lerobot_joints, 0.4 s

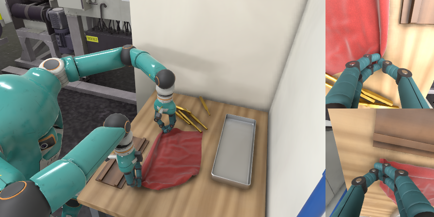R joints 125 66 -88 117 -87 82 170, 483 -143 909, 17 -6 -98, 5 100 -5, 0, tips 0 7 141, 12 -4 145, -12 -5 144. L joints 111 57 -69 90 -86 94 -139, 557 142 903, 1 -1 -100, -95 30 -1, 0, tips 0 3 146, 12 -7 147, -12 -3 146. Torso joints 383. Base. Camera 606 -624 1583, -6 80 -60, 100 8 1
{"right_j1.pos": 125.3, "right_j2.pos": 66.5, "right_j3.pos": -87.8, "right_j4.pos": 117.3, "right_j5.pos": -86.7, "right_j6.pos": 81.6, "right_j7.pos": 170.1, "right_grip.pos": 0, "right_thumb_x.pos": 0.0, "right_thumb_y.pos": 7.2, "right_thumb_z.pos": 140.9, "right_index_x.pos": 11.5, "right_index_y.pos": -4.1, "right_index_z.pos": 144.8, "right_middle_x.pos": -11.5, "right_middle_y.pos": -4.7, "right_middle_z.pos": 143.9, "left_j1.pos": 110.6, "left_j2.pos": 56.8, "left_j3.pos": -69.3, "left_j4.pos": 90.1, "left_j5.pos": -85.5, "left_j6.pos": 93.9, "left_j7.pos": -139.4, "left_grip.pos": 0, "left_thumb_x.pos": 0.0, "left_thumb_y.pos": 3.1, "left_thumb_z.pos": 146.0, "left_index_x.pos": 11.5, "left_index_y.pos": -7.2, "left_index_z.pos": 147.2, "left_middle_x.pos": -11.5, "left_middle_y.pos": -2.9, "left_middle_z.pos": 146.2, "t1.pos": 383.4, "forward.pos": 0.0, "left.pos": 0.0, "turn_left.pos": 0.0}

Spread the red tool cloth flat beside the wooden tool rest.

{"right_j1.pos": 130.9, "right_j2.pos": 68.3, "right_j3.pos": -86.3, "right_j4.pos": 117.0, "right_j5.pos": -84.2, "right_j6.pos": 85.5, "right_j7.pos": 168.8, "right_grip.pos": 0, "right_thumb_x.pos": 0.0, "right_thumb_y.pos": 18.8, "right_thumb_z.pos": 132.6, "right_index_x.pos": 11.5, "right_index_y.pos": -18.7, "right_index_z.pos": 135.7, "right_middle_x.pos": -11.5, "right_middle_y.pos": -17.0, "right_middle_z.pos": 136.9, "left_j1.pos": 114.4, "left_j2.pos": 57.7, "left_j3.pos": -67.2, "left_j4.pos": 91.0, "left_j5.pos": -85.3, "left_j6.pos": 94.9, "left_j7.pos": -138.1, "left_grip.pos": 0, "left_thumb_x.pos": 0.0, "left_thumb_y.pos": -23.0, "left_thumb_z.pos": 129.3, "left_index_x.pos": 11.5, "left_index_y.pos": 14.4, "left_index_z.pos": 136.5, "left_middle_x.pos": -11.5, "left_middle_y.pos": 14.8, "left_middle_z.pos": 136.0, "t1.pos": 384.0, "forward.pos": 0.0, "left.pos": 0.0, "turn_left.pos": 0.0}
